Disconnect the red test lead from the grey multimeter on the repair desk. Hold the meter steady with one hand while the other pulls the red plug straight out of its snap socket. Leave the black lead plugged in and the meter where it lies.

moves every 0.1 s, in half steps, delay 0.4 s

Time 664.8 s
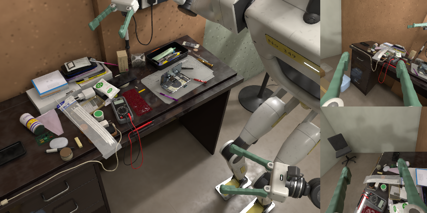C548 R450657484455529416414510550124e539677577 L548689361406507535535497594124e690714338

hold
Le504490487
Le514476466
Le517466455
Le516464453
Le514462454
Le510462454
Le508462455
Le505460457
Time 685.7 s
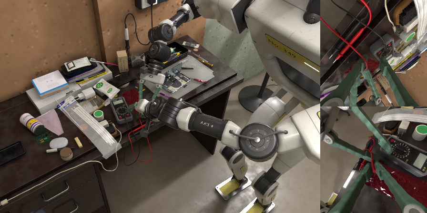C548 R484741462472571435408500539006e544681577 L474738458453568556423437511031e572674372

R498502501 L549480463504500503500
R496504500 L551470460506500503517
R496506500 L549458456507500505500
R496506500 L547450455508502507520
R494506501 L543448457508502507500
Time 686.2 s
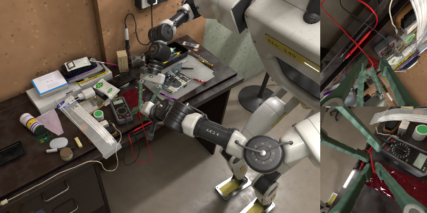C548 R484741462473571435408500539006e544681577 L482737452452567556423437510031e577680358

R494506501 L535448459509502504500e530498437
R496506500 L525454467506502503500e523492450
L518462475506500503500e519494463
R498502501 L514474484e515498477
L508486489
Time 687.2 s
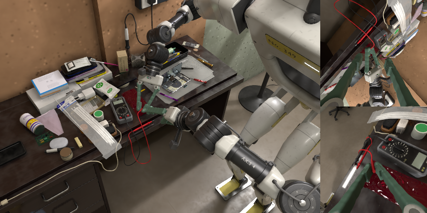C548 R482744462472571435408500539006e543682576 L498717435447558562428430504060e591683332

hold
hold
R500498500
R500488500496500502500
R497476499493502504506
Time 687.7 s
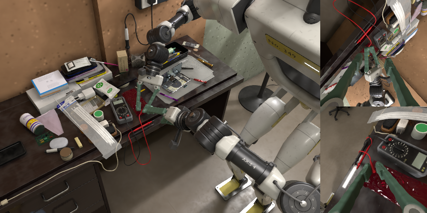C548 R482743462472571435408500539020e543682576 L498717435447557563429430504060e591683332

R491458496487506505500
R485444492483510507519
R477432490480514510500
R471428488480518510527
R468434487482518509500
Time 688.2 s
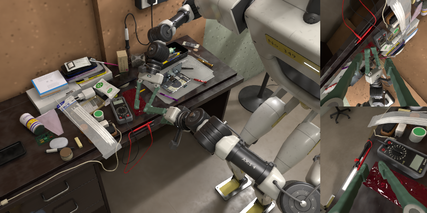C548 R481738462470567432409500541026e546681577 L498717435447557563429430504060e591683332

R469446489485516510500
R478462491488514508500
R486474494494510505500
R492488497496504502500
hold
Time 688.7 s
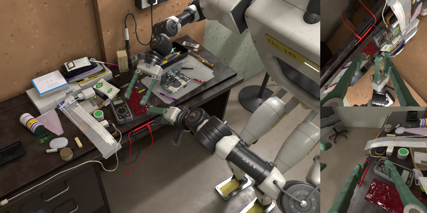C548 R474721459454552428416500553061e553686577 L498717435447557563429430504060e591683332

hold
hold
hold
hold
hold
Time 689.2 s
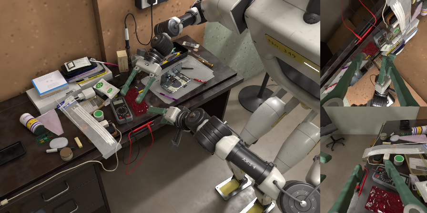C548 R471718458450549428418500557061e554688576 L498717435447557563429430504060e591683332

hold
hold
hold
hold
hold
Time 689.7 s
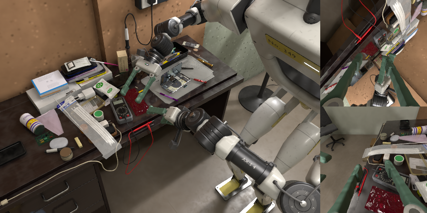C548 R472718458450549428418500557061e554688576 L498717435447557563429430504060e591683332

hold
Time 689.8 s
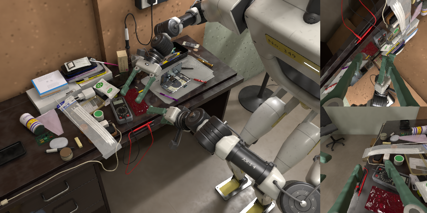C548 R472718458450549428418500557061e554688576 L498717435447557563429430504060e591683332

hold
hold
hold
hold
hold
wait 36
done
